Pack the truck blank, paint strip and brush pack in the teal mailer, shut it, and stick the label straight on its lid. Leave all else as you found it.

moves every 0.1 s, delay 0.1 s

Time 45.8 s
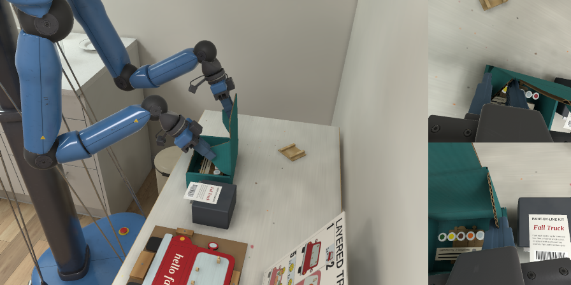C536 R501677478572569490488499401002e387652450 L518670526541590484499482402025e422650557

R494509508498511487500 L491506499497489493500
R494510507497508485500 L490508500496491491500
R493512505496504484500 L488509500496495489500
R493513503495501484500 L488510502497499487500
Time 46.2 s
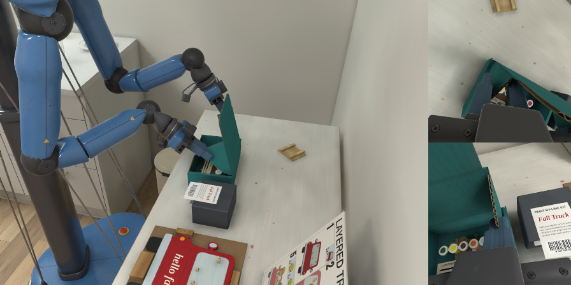C536 R498680481583551477472502404002e388651443 L514673526554583486513476404024e410653560

R493513501493497484500 L489511503498503486500
R494512499491494486500 L490511503499506487500
R496509499494496492500 L493507502499505492500
L497502501500502497500
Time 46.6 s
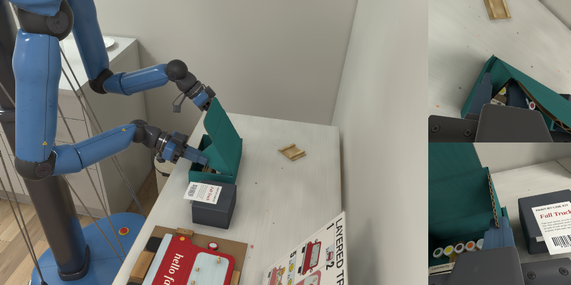C536 R495685481593528478477500403002e386650438 L509677527568571481503472404024e396655565

hold
hold
L491491504500502500503
L482480508502505499511
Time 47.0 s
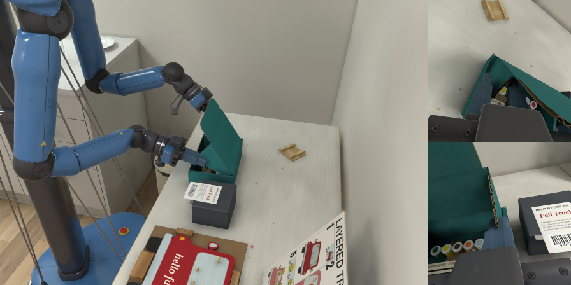C536 R495685481594527478478500403002e386650438 L508677527569570481502472404025e394656566

L478474509504512498500
L479472508507519497513
L483473506509524496500
L488476502510526495508
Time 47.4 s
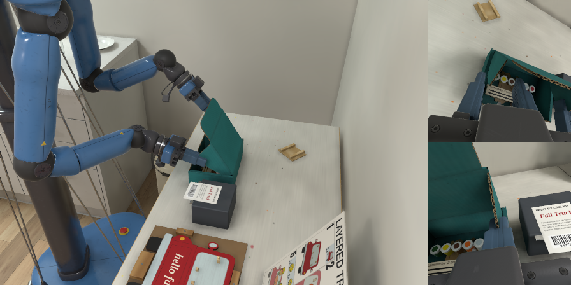C536 R495685481594527478478499403002e387650438 L500667531567569473484478404047e389656568

L494478497511528495500
L498478493511530495505
L504478486511530495500
L510479480511529495500
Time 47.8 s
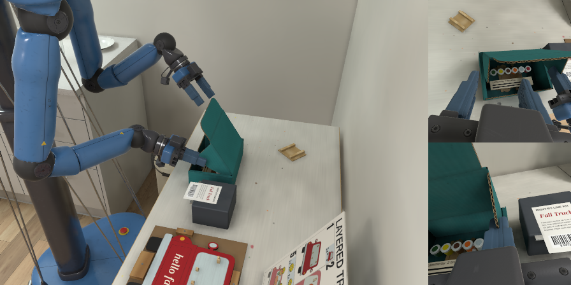C536 R495685481594527478478499403002e387650438 L496656530558569457444496417060e394656567

L515481474510529495500
L517482469510529496500
L515485466511530495500
L511488465511529494500
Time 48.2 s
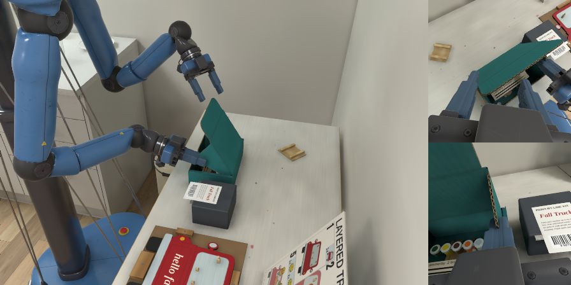C536 R495685481594527478478499403002e387650438 L502647517539574445412514456060e419651561

L505491464510529494500
L501495465509528495500
L500502469509526497500
L500508473508522499500
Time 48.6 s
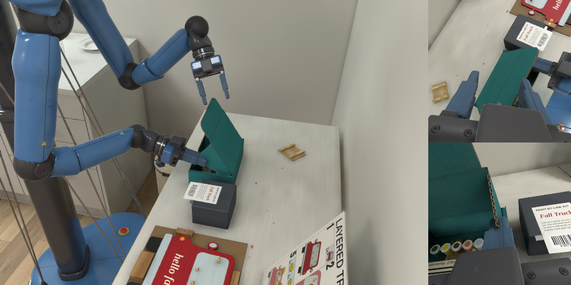C536 R495685481594527478478499403002e387650438 L504644501521580444403526501060e432645553

L500514482505514503500
L500517491503507506500
L496516498502503505500
L491515502501501504500
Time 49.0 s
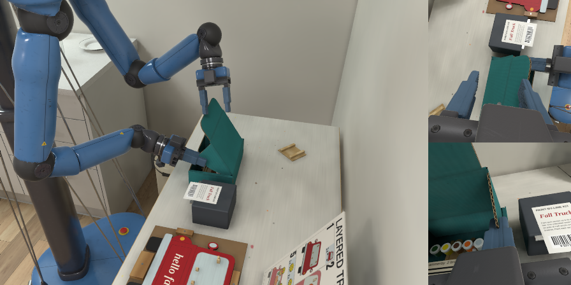C536 R495685481594527478478499403002e387650438 L504650494506585447404520521060e436642550

L490515503501500505500
L491516502501499505500
L492517502501499504500
L494518502501500504500
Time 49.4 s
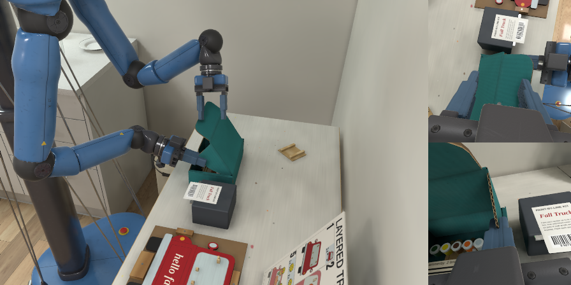C536 R495685481594526478478499403002e387650438 L500656495500586448403514522060e433644551

L496519501502500505500
L497519501502499505500
L499518500501499504500
L501517500501500504500
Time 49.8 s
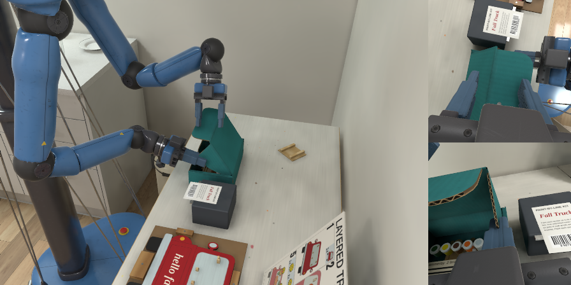C536 R495685481594527478478499403002e387650438 L498663496494586450403506522060e433644551

L502515500501500504500
L503514500501500504500
L505513499501500504500
L506512499501499503493
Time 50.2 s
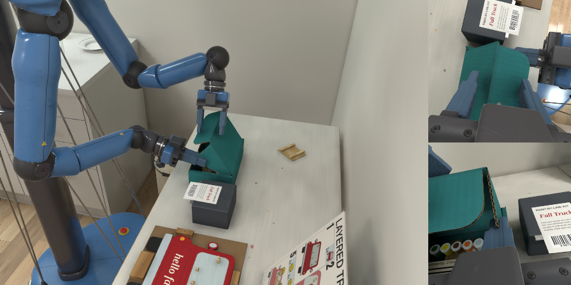C536 R495685481594527478478499403002e387650438 L499669495488586451403499523060e436642550

L504510500
L503507500
L503505500500500501500
L503504500
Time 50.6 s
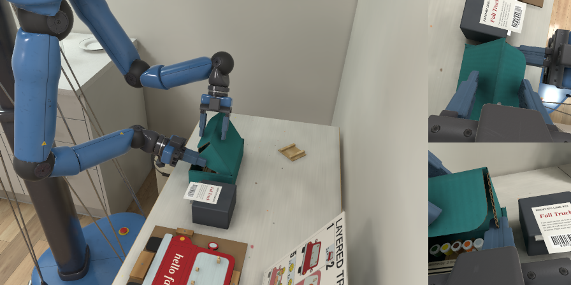C536 R495685481594527478478499403002e387650438 L501672495487587452403497522056e437642550

L501504500501499502500
L500504500501499501500
L500503500
hold
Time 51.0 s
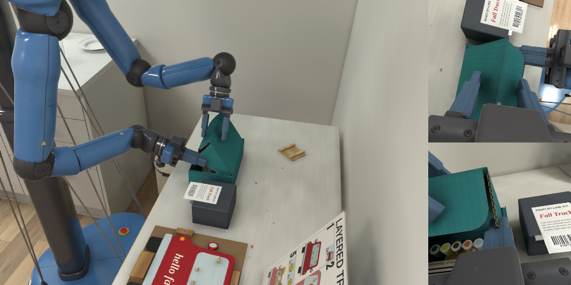C536 R495685481594527478478499403002e387650438 L501672495486587452403496522054e437641550

hold
hold
R501500500499500501515
hold
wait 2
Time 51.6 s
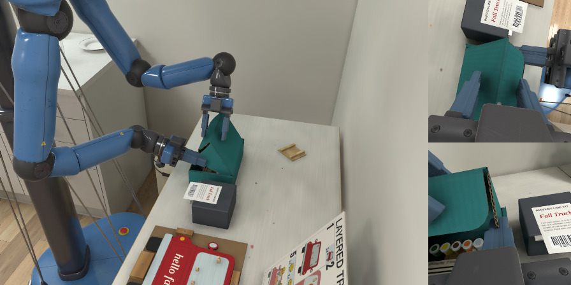C536 R495685481594527478478499402006e386650438 L501672495485587452403496522054e437641550

R500500500500501501500
hold
R494499501499500501500
R482495502498499501500
